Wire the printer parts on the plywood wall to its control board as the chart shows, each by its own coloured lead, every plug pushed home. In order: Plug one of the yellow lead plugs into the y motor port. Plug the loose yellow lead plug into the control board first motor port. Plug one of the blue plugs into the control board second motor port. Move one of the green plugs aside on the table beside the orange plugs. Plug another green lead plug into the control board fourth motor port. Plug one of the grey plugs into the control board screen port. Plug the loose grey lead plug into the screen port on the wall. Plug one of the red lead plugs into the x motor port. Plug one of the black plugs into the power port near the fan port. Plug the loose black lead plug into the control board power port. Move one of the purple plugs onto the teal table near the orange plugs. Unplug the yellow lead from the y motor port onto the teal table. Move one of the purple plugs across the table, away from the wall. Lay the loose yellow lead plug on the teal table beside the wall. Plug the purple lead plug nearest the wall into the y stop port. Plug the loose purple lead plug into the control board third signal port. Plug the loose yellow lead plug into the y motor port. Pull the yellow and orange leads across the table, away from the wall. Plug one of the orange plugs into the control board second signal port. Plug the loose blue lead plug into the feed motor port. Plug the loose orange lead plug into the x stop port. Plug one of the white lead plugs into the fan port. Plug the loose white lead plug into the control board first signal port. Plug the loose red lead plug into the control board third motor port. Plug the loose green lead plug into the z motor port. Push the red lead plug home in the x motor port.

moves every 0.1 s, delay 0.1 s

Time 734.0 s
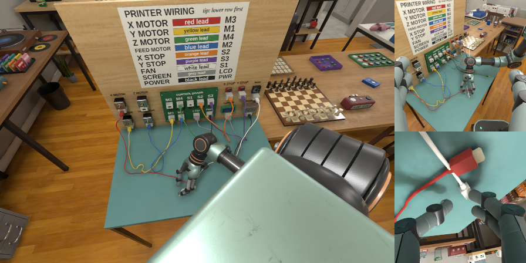C551 R482677318458582461550485414022t500481645i512519650m488523647e565626286 L412547279570529565568500427126t500575645i512426647m488426647e404487182

R500496500
R501494499499501501500
R505496497
R508499496498501502500
R509502496
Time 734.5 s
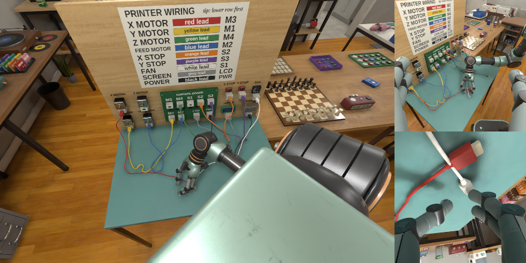C551 R483676318457581461549485414022t500481645i512519650m488523647e566625286 L412547279570529565568500427126t500575645i512426647m488426647e404487182

R507505498499501501500
R504508499
R501509499
R500507499
R501505500
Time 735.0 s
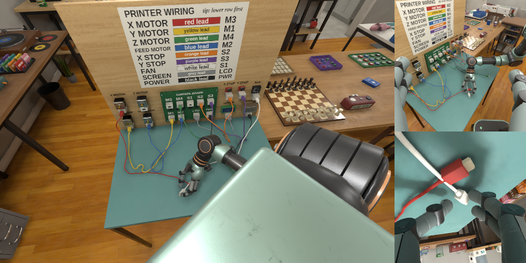C551 R485679317455580460548484414022t500481645i512519650m488523647e569624285 L412547279570529565568500427126t500575645i512426647m488426647e404487182

R501502500500500501500
hold
hold
hold
R503499499t500503501i500496497m500494500
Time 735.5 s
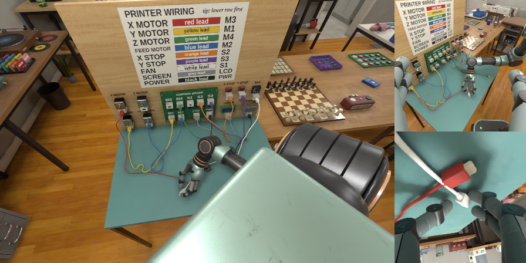C551 R485680317454579460548484414022t500481645i512519650m488523647e569625286 L412547279570529565568500427126t500575645i512426647m488426647e404488182

R505496497502500502500
R505493496504500505500m500494499
R505492495505500506500t500501500i500499499m500496500
R507494494506500507500m500497500
R507496493506500508500m500498500
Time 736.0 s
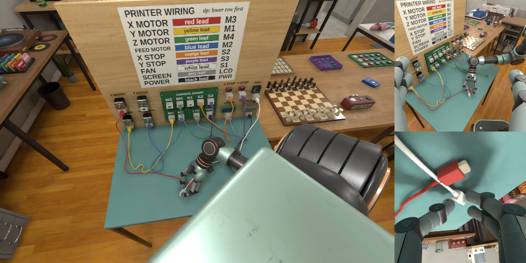C551 R487678316450579463549490413014t500484646i512515647m488517647e575622284 L412547279570529565568500427126t500575645i512426647m488426647e404487182

R507499493505500507500
R506500494503500505500
R504501496502500502500
hold
hold
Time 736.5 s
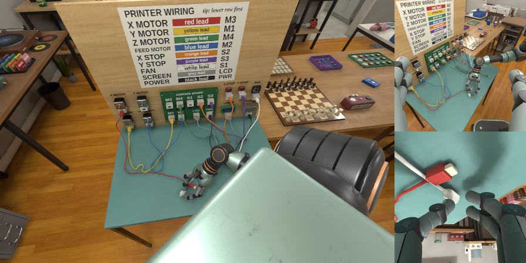C551 R489677313443576469549502413013t500484646i512515647m488515647e583618281 L412547279570529565568500427126t500575645i512426647m488426647e404487182

hold
R503500498
R504500496
R504501496
R502502498
